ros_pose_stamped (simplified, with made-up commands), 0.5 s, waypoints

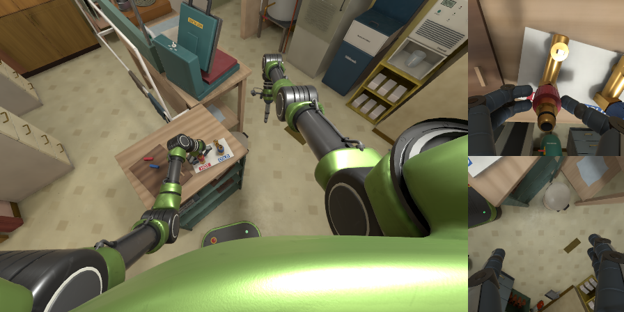R 689 -327 203, 10 -2 -100, 97 -21 10, 126, tips 0 -75 146, 12 74 147, -12 74 147. L 548 63 56, -2 1 -100, 38 -92 -2, 37, tips 0 28 129, 12 -27 131, -12 -27 131. Base. Camera 96 -15 956, 42 -10 -90, -23 -97 0
right_pose: {position: {x: 0.6892, y: -0.3273, z: 0.2026}, orientation: {x: 0.776, y: 0.629, z: 0.032, w: 0.037}}
right_gripper: {position: 0.1261}
right_thumb: {thumb_x: 0.0000, thumb_y: -0.0748, thumb_z: 0.1456}
right_index: {index_x: 0.0115, index_y: 0.0736, index_z: 0.1467}
right_middle: {middle_x: -0.0115, middle_y: 0.0736, middle_z: 0.1467}
left_pose: {position: {x: 0.5485, y: 0.0632, z: 0.0559}, orientation: {x: -0.981, y: -0.195, z: 0.007, w: 0.007}}
left_gripper: {position: 0.0373}
left_thumb: {thumb_x: 0.0000, thumb_y: 0.0278, thumb_z: 0.1294}
left_index: {index_x: 0.0115, index_y: -0.0266, index_z: 0.1312}
left_middle: {middle_x: -0.0115, middle_y: -0.0266, middle_z: 0.1311}
base: {forward: 0.0000, left: 0.0000, turn_left: 0.000}

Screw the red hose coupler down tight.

right_pose: {position: {x: 0.6892, y: -0.3273, z: 0.2027}, orientation: {x: 0.776, y: 0.629, z: 0.032, w: 0.037}}
left_pose: {position: {x: 0.5492, y: 0.0616, z: 0.0566}, orientation: {x: -0.844, y: -0.537, z: 0.001, w: 0.000}}
left_gripper: {position: 0.0372}
left_thumb: {thumb_x: 0.0000, thumb_y: 0.0276, thumb_z: 0.1293}
left_index: {index_x: 0.0115, index_y: -0.0263, index_z: 0.1311}
left_middle: {middle_x: -0.0115, middle_y: -0.0259, middle_z: 0.1310}
base: {forward: 0.0001, left: 0.0000, turn_left: 0.000}
